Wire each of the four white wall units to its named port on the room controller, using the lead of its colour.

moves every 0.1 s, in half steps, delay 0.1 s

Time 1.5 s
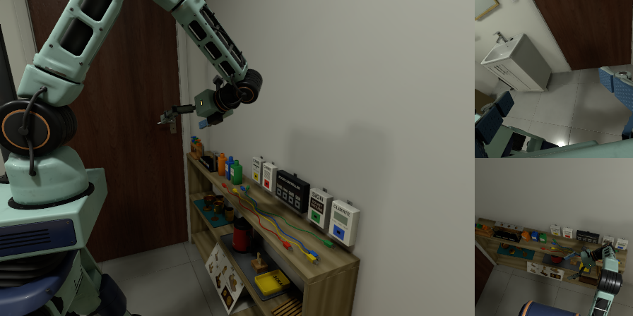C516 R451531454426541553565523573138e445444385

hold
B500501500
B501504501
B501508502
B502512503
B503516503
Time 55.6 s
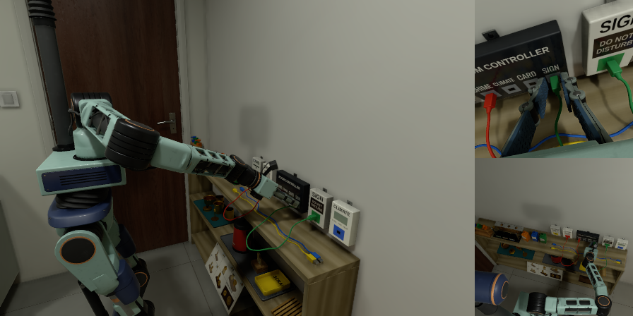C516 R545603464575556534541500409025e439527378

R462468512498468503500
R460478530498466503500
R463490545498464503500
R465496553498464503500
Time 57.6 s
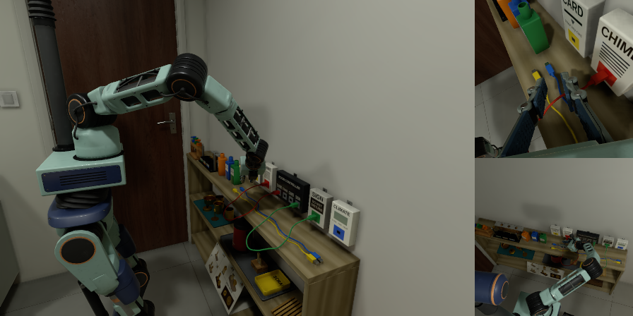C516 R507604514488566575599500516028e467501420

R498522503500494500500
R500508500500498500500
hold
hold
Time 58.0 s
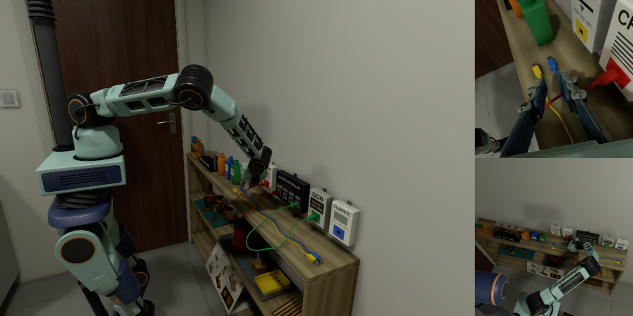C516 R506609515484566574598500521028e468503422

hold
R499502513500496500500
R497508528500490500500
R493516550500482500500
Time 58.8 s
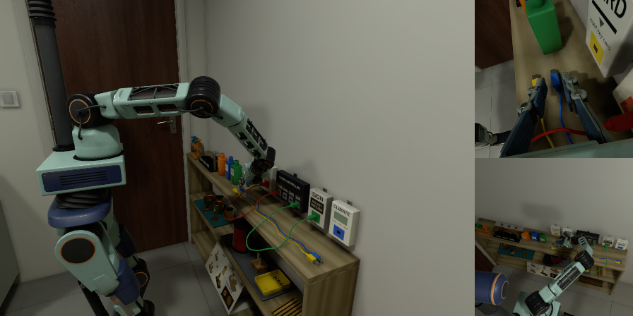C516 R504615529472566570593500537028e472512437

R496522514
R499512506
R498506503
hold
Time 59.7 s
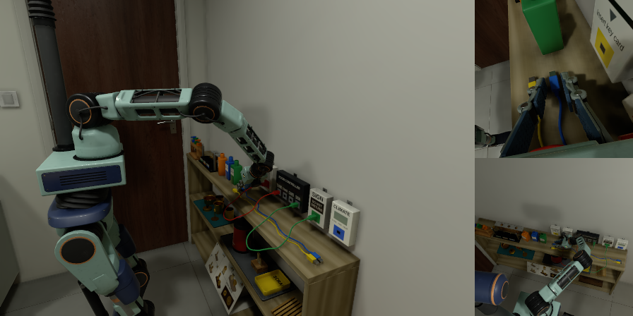C516 R503618531472566570593500537020e473515438

hold
hold
hold
R500494500500502500500
R501482498500508500500
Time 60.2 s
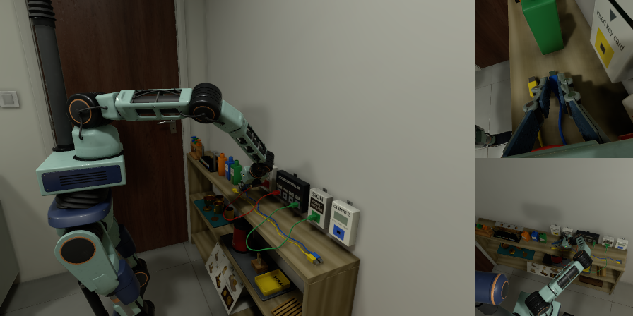C516 R503618531472566570593500537014e473514438

R505464496500516500500
R506446494500524500500e485446456
R506436490500530500500
R507436485500532500500
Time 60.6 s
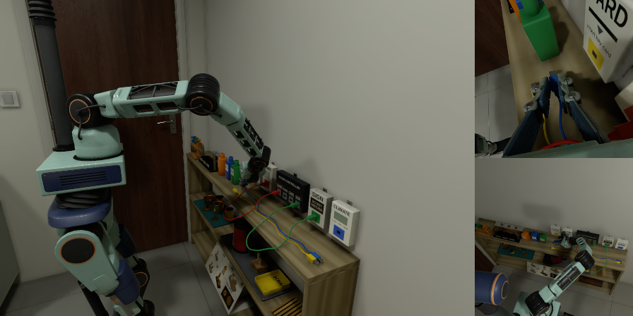C516 R504609530483566573597500523014e470503430

R511444479502534501500
R514460469502534501500
R518474459502534501500
R521484452500536500500
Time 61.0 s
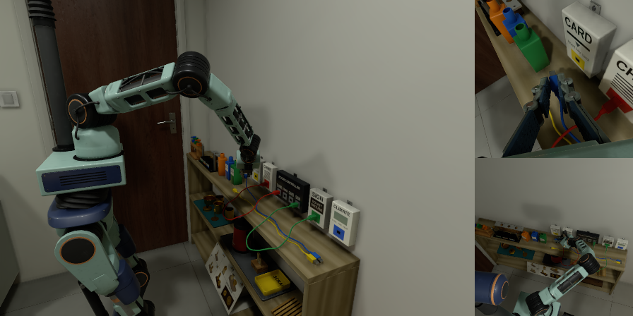C516 R507598525502566575600500497014e464493419

R523490448500536500500
R525498445500534500500
R526502443500534500500
R524500442500536500500
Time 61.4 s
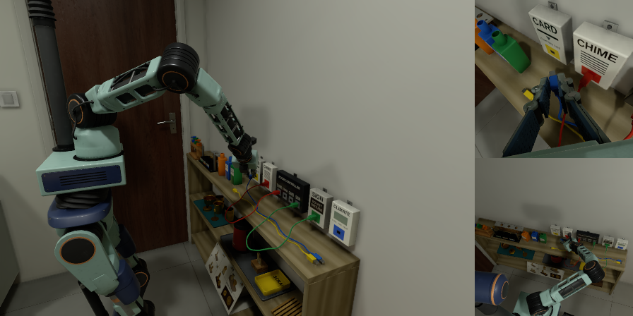C516 R512597513522566572595500470014e458493406

R524500442500534500500
R527500441501536498500
R526500443501536498500
R524500442500536500500
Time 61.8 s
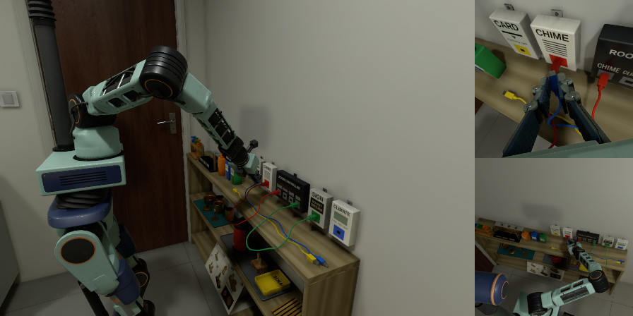C516 R518597500541565563584500445014e452498394

R524500442500536500500
R526502443500534500500
R526504446500534500500e484526473
R529510450500536500500e492532483
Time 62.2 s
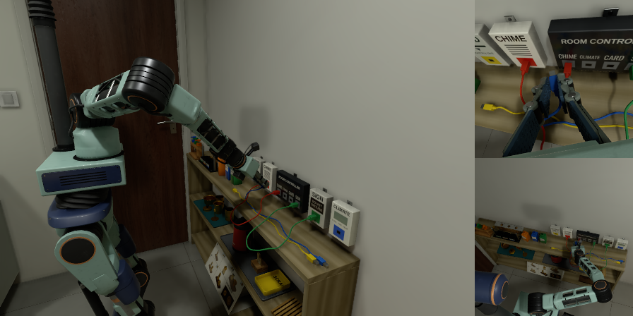C516 R523597487556565551566501425014e447504387

R530520462501534498500e503546492
R530532481501530498500e514560504
R526536495498526499500e520558513
R520530503498518499500e518548516
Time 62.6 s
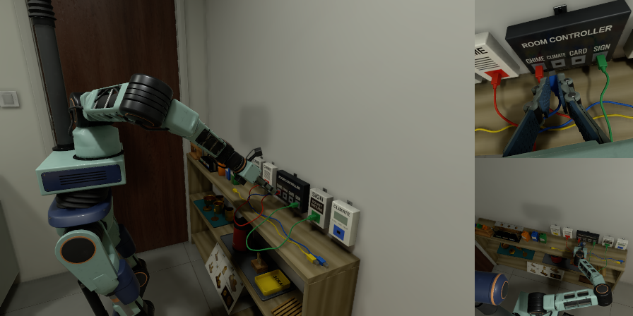C516 R530602480567565536546501411014e449515387

R510518504500508500500
R503506502500502500500
hold
R500500500
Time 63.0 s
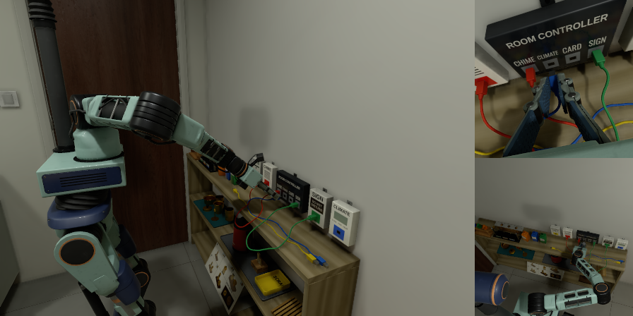C516 R532605481569565531541501409014e451518389

hold
hold
R508500503500502500500
R516498505
R519496507501502498500
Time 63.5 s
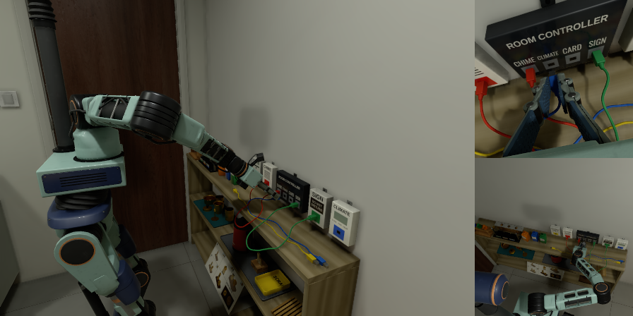C516 R533605481569565531540501408014e452518390

R519496507501502498500
R519498507
R516500508
R519500507
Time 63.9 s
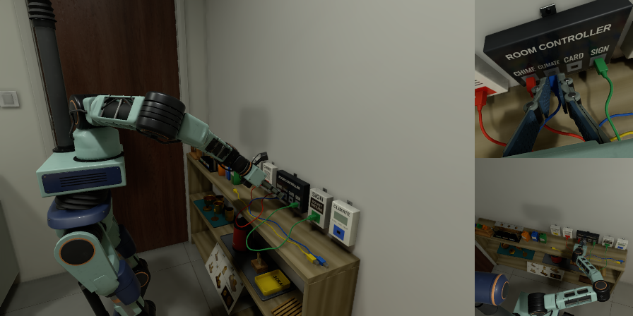C516 R537605483570565530539501408014e454518392

R521500508
hold
hold
hold
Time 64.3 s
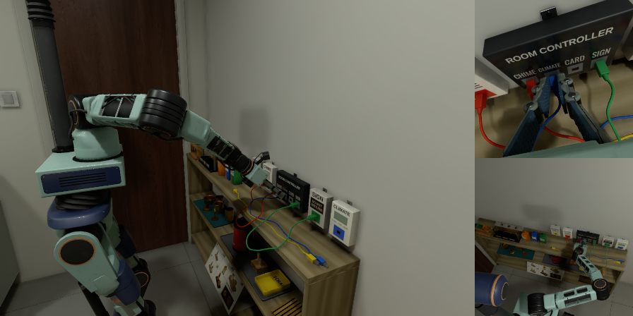C516 R537605483569566530539501408014e454517393

hold
R519500507
R523500509
R524500510
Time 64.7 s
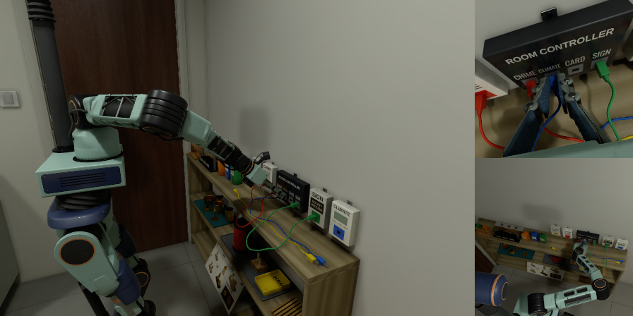C516 R538605483569566530539501408014e455517394

R524500510
hold
R523500509
R515500507
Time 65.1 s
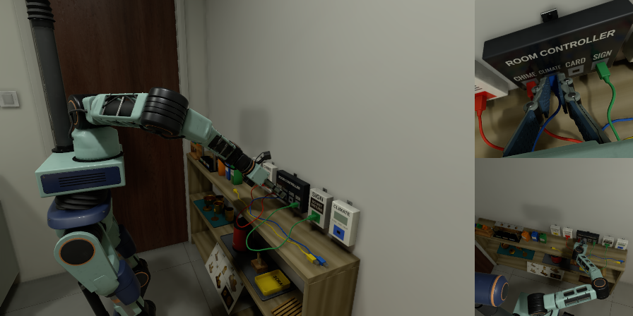C516 R538605484569566530539501408014e455517394

R510500504
R503500502
R500500500
hold
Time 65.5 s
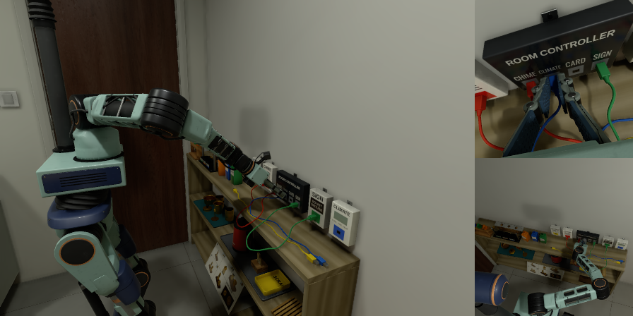C516 R538605483570565530539501408014e454518393

hold
R500498500500500500510
hold
R500500500
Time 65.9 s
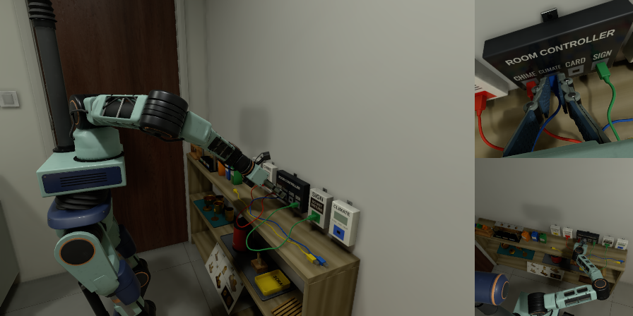C516 R538604483570565530540501408019e454517393

hold
R500500500500502500500
R494490499500506500500
R487482494501512498500
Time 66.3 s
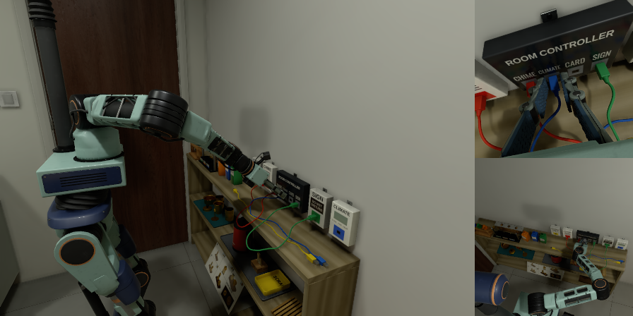C516 R538604483570565530538501408024e454517393

R482472484501522498500
R479470473500530500500
R487474464498534499500
R495484455498536499500
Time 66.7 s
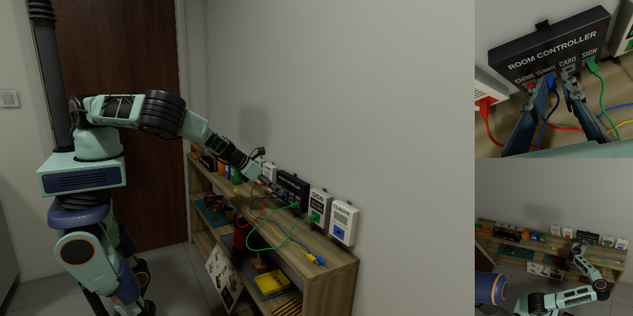C516 R534598479575564517521501402024e454517392

R503492450500536500500
R507498448500534500500
R509500444498536499500e506520506
R509500444498536499500e508518510
